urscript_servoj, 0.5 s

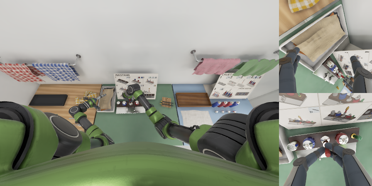R joints -35 11 83 30 -73 122, 451 100 115, 0 -6 -100, 0 -100 6, 0, tips 0 -9 145, 12 7 147, -12 8 147. L joints 51 -7 93 74 -87 83, 435 370 127, 47 -32 -83, 64 -53 56, 126, tips 0 75 145, 12 -74 147, -12 -74 147. Torso joints 773. Base. Head 0 63. Camera 96 2 959, 46 0 -89, 0 -100 0
servoj([-0.6192, 0.1927, 1.4541, 0.5252, -1.2793, 2.1319]) # right
rq_move(255) # right
set_thumb([0.000, -0.009, 0.145]) # right
set_index([0.012, 0.007, 0.147]) # right
set_middle([-0.012, 0.008, 0.147]) # right
servoj([0.8961, -0.1285, 1.6163, 1.2975, -1.5229, 1.4500]) # left
rq_move(0) # left
set_thumb([0.000, 0.075, 0.145]) # left
set_index([0.012, -0.074, 0.147]) # left
set_middle([-0.012, -0.074, 0.147]) # left
set_torso([0.773])
set_base([0.000, 0.000, 0.0000])
set_head([0.0019, 1.0935])

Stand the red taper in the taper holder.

servoj([-0.6190, 0.1916, 1.4486, 0.5263, -1.2753, 2.1291]) # right
set_thumb([0.000, 0.001, 0.141]) # right
set_index([0.012, -0.002, 0.143]) # right
set_middle([-0.012, 0.001, 0.143]) # right
servoj([0.8961, -0.1288, 1.6172, 1.2975, -1.5231, 1.4505]) # left
set_index([0.012, -0.073, 0.146]) # left
